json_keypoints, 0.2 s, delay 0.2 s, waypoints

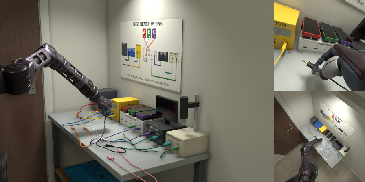R 496 -551 85, 30 -6 -95, -23 -97 -1, 0, tips 15 29 104, 16 47 106, 6 38 53, -8 36 47, -18 35 43. Base. Camera -1114 -300 523, 95 -25 -19, -25 -97 0
{"arm": {"points": [459.7, -544.5, 199.0, 498.0, -541.5, 84.9, 493.4, -561.4, 84.6], "thumb": [15.5, 29.4, 104.3], "index": [15.5, 47.2, 106.0], "middle": [5.6, 37.7, 52.9], "ring": [-8.5, 35.8, 46.6], "little": [-18.4, 35.3, 42.8]}, "base": [0.0, 0.0, 0.000]}

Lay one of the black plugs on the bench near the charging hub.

{"arm": {"points": [477.9, -558.0, 160.5, 516.3, -556.4, 46.4, 511.5, -575.8, 46.3], "thumb": [18.7, 47.8, 97.1], "index": [17.0, 28.9, 98.1], "middle": [5.5, 36.7, 53.2], "ring": [-8.0, 34.4, 47.7], "little": [-18.1, 35.4, 43.0]}, "base": [0.4, 0.2, 0.000]}
